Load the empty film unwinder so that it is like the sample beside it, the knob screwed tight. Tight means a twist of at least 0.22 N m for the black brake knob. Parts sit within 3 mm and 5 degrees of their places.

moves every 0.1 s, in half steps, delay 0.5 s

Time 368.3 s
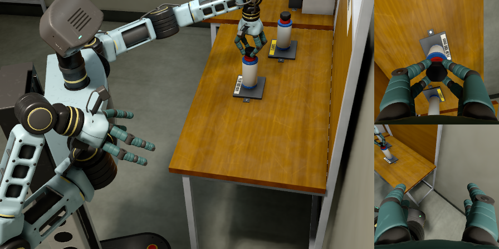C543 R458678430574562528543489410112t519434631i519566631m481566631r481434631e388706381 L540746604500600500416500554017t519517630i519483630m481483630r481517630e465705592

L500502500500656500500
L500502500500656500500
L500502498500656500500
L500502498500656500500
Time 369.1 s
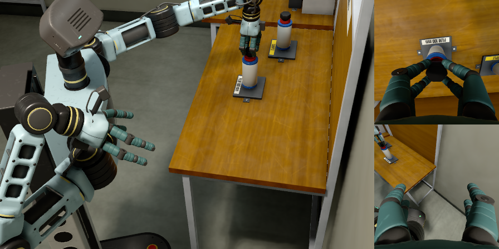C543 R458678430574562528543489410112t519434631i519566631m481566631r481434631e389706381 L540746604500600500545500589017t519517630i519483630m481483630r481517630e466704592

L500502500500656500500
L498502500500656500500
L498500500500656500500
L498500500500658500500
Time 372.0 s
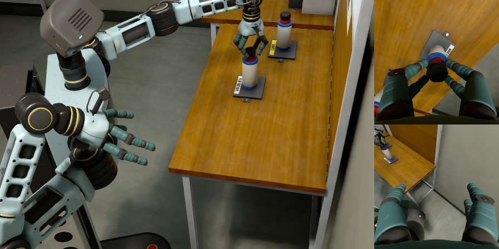C543 R458678430574562528543489410112t519434631i519566631m481566631r481434631e388706381 L540746604500600500405500468030t519523630i519477630m481477630r481523630e465702593

L498498500500352500500m500500501
L498498500502350500500
L498498500502350500500
L498498500502350500500
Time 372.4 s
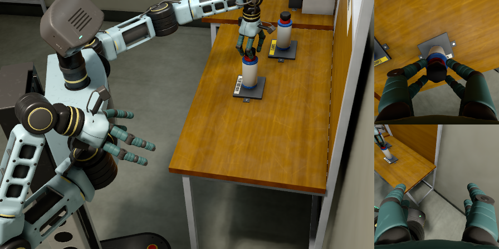C543 R458678430574562528543489410112t519434631i519566631m481566631r481434631e388706381 L540746604500600500447500415034t519525631i519475631m481475631r481525631e465702593

L498498500500352498500
L498500500500352498500
L498500500500352498500
L498500500500350500500
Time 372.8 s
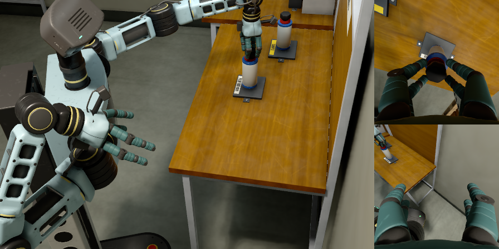C543 R458678430574562528543489410112t519434631i519566631m481566631r481434631e388706381 L540746604499600500524500403034t519525631i519475631m481475631r481525631e465702593

L498498500500350500500
L498498500500350500500
L496498499500352500500
L496500499500352500500
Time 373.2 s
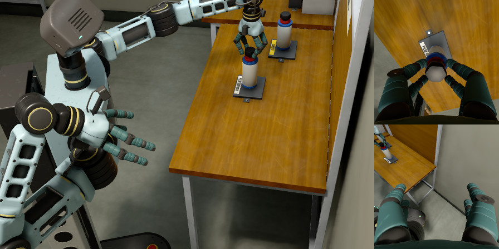C543 R458678430574562528543489410112t519434631i519566631m481566631r481434631e388706381 L540746604500600500586500449034t519525631i519475631m481475631r481525631e465702593

L496500499500352500500
L498500500500350500500
L498498500500350500500e505510495
L498498500500350500500
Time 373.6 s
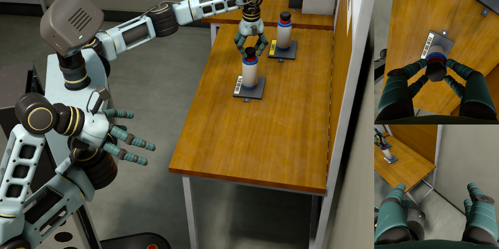C543 R458678430574562528543489410112t519434631i519566631m481566631r481434631e388706381 L540746604500600500597500526034t519525631i519475631m481475631r481525631e465703593

L498498500500352500500
L498498500500352500500
L498500500500352500500
L496500499500372500500t500494500i500511500m500506500r500489500
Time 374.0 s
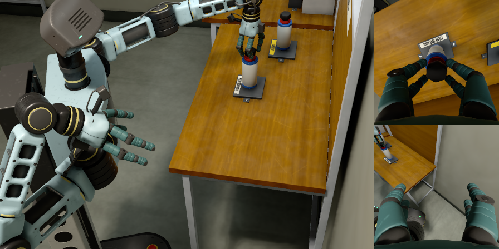C543 R458678430574562528543489410112t519434631i519566631m481566631r481434631e388706381 L540746604500600500549500587034t519525631i519475631m481475631r481525631e465703593

L496500499500408500500
L498500500500446500500t500494500i500506500m500506500r500495500
Lt500499500m500506500r500501500
L498500498t500498499i500503499m500502499r500498499
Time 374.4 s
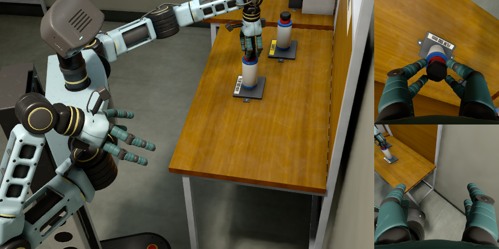C543 R458678430574562528543489410112t519434631i519566631m481566631r481434631e389706381 L540746604500600500472500596034t519525631i519475631m481475631r481525631e465704593

Lt500494498i500511496m500508497r500489497
Lt500488496i500518493m500514494r500481493
Lt499486495i500522491m500519492r500477491
Lt499489496i500518493m500515494r500481492
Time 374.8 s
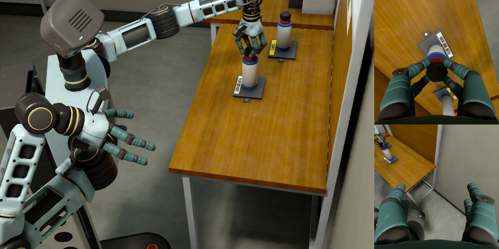C543 R458678430574562528543489410112t519434631i519566631m481566631r481434631e389706381 L540746604500600500430500571023t519520632i519481632m481480632r481519632e465705593

L498498500500524500500i500518493
L498498500500566500500r500482493
L498498500500608500500
L498498500500634500500
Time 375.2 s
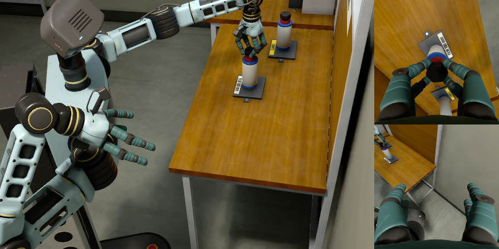C543 R458678430574562528543489410112t519434631i519566631m481566631r481434631e389706381 L540747604500600500428500569019t519518631i519483631m481483630r481518631e466705592

L498498500500644500500t500489496i500520492m500516494r500480492
L498498500500648500500i500521491m500517493r500479491
L498498500500648500500
L498498500500648500500t499489496
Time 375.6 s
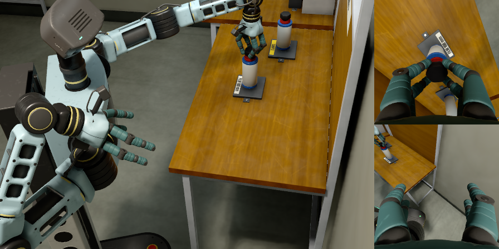C543 R458678430574562528543489410112t519434631i519566631m481566631r481434631e389706381 L540747604500600500441500581018t519517631i519483631m481484630r481517631e466705592

L498498500500648500500
L498498500500650500500
L500498500500650500500
L500498500500650500500
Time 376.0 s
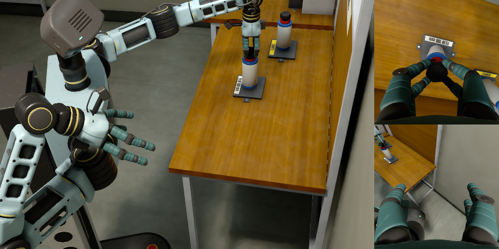C543 R458678430574562528543489410112t519434631i519566631m481566631r481434631e389706381 L540747604500600500513500599018t519517630i519483631m481484630r481517631e465704593

L500498500500650500500
L500498500500648500500
L500498500500648500500
L500498500500650500500
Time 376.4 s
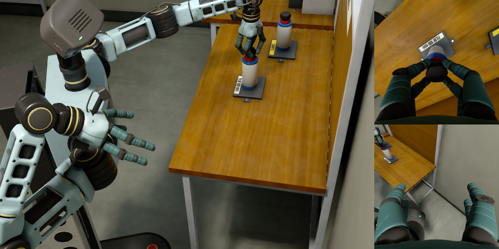C543 R458678430574562528543489410112t519434631i519566631m481566631r481434631e389706381 L540747604500600500580500560018t519517630i519483631m481484630r481517631e465704593

L500498500500650500500
L500498500498650500500
L500498500498650500500
L500498500500650500500
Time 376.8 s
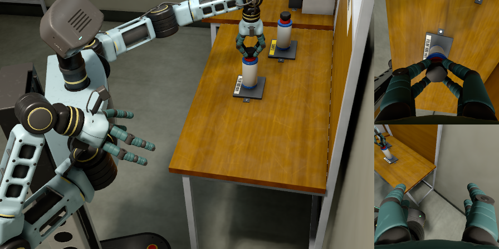C543 R458678430574562528543489410112t519434631i519566631m481566631r481434631e389706381 L540747604500600500599500485018t519517630i519483631m481483630r481517631e465703593

L500498498500650500500
L500496498500648500500
L500496498498648500500
L500496498498650500500
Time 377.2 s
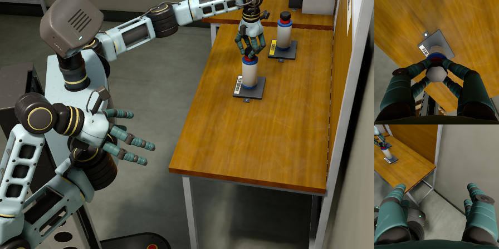C543 R458678430574562528543489410112t519434631i519566631m481566631r481434631e389706381 L540747604499600500558500419017t519517630i519483631m481483630r481517631e465703593

L500496498498650500500
L500496498500650500500
L500496498500628500500t500495498i500511496m500509497r500489496
L498496498500592500500t500499500i500499500m500499500r500499500
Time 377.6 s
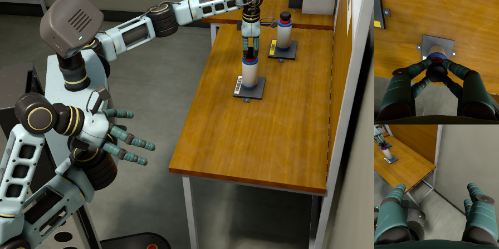C543 R458678430574562528543489410112t519434631i519566631m481566631r481434631e389706381 L540747604499600500483500402017t519517630i519483631m481483630r481517631e465703593

L498496498500554500500t500502500i500498500m500498500r500502500
Lt500504500i500496500m500496500r500503500
L498498498t500506500i500493500m500493500r500506500
Lt499507500i500493500m500493500r500506499
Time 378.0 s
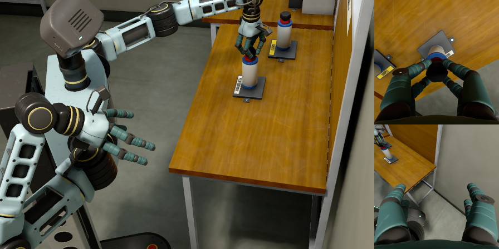C543 R458678430574562528543489410112t519434631i519566631m481566631r481434631e389706381 L540747604499600500418500443017t519517630i519483631m481484630r481517631e465702593

Lt499504500i500496500m500494500r500505499
Lm500497500r500502499
Lm500499500
L498498500500476500500m500501500r500499500
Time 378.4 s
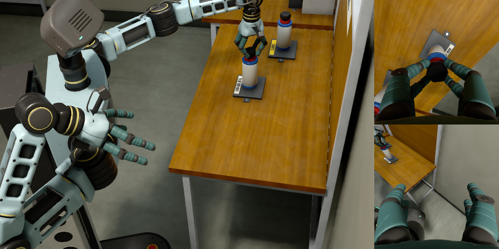C543 R458678430574562528543489410112t519434631i519566631m481566631r481434631e389706381 L540747604500600501404500472024t519520631i519480631m481480631r481521632e465702593

L498498500500434498500
L498498500500394498500
L498500500500368498500
L496500501500356500500
L498498500500352500500
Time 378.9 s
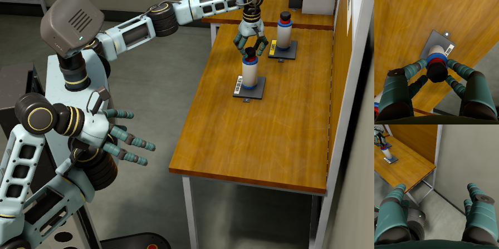C543 R458678430574562528543489410112t519434631i519566631m481566631r481434631e389706381 L540747604499600501404500472034t518525631i519475631m481474631r481526631e465702593

L498498500500350500500
L498498500500352498500
L498498500500352498500
L498498500500352498500
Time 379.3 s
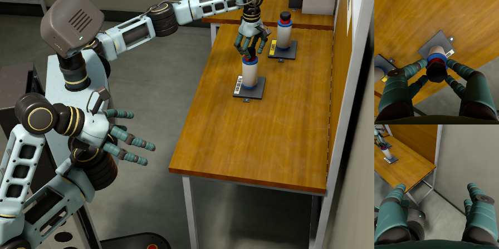C543 R458678430574562528543489410112t519434631i519566631m481566631r481434631e389706381 L540747604500600501424500434034t518525631i519475631m481475631r481525631e465702593

L498498500500350500500
L496500499500350500500
L498500500500350500500
L498500500500352500500
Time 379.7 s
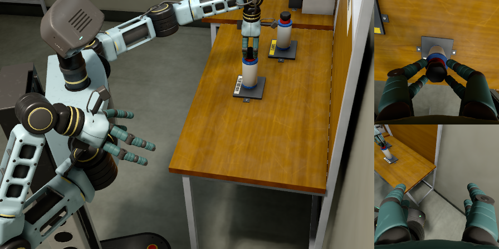C543 R458678430574562528543489410112t519434631i519566631m481566631r481434631e389706381 L540747604499600500494500400034t518525631i519475631m481475631r481525631e465702593

L498498500500352500500
L496498499500352500500
L496498499500350500500
L498498500500350500500
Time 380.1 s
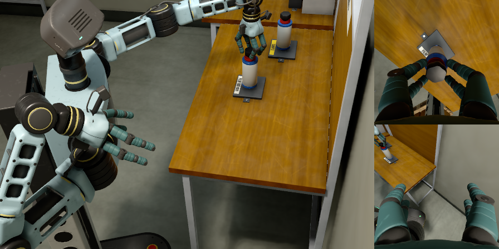C543 R458678430574562528543489410112t519434631i519566631m481566631r481434631e389706381 L540747604500600500567500426034t518525631i519475631m481475631r481525631e465703593

L498500500500350500500
L498500500500352500500
L498500500500352500500
L496498499500352500500
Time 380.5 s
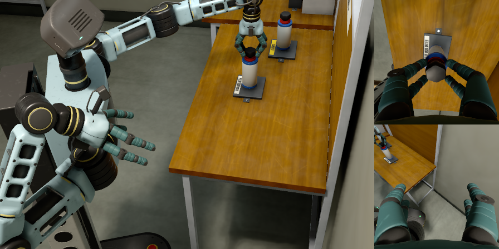C543 R458678430574562528543489410112t519434631i519566631m481566631r481434631e389706381 L540747604500600500600500496034t518525631i519475631m481475631r481525631e465703593

L496498499500350500500
L496498499500350500500
L498498500500350500500
L498498500500352500500
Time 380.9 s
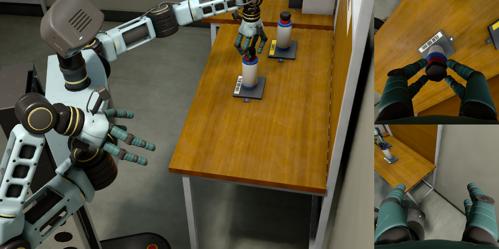C543 R458678430574562528543489410112t519434631i519566631m481566631r481434631e389706381 L540747604500600500573500569034t518525631i519475631m481475631r481525631e465703593

L498500500500372500500t500489500i500511499m500511500r500489500
L498500500500408500500t500497499i500506498m500505499r500496499
L498502500500446500500t500497500i500505500m500503500r500497500
L498500500m500501500
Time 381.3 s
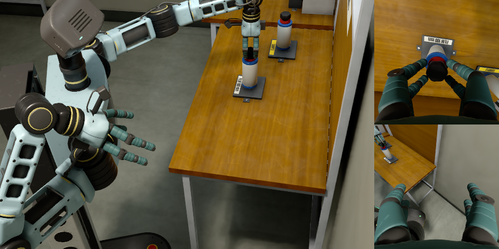C543 R458678430574562528543489410112t519434631i519566631m481566631r481434631e389706381 L540747604500600500502500600034t518525631i519475631m481475631r481525631e465704593

Lt500493499i500507498m500508498r500492498
Lt500488497i500515495m500516495r500484495
Lt500490497i500513495m500514495r500486495
Lt500491497i500513495m500512496r500487496
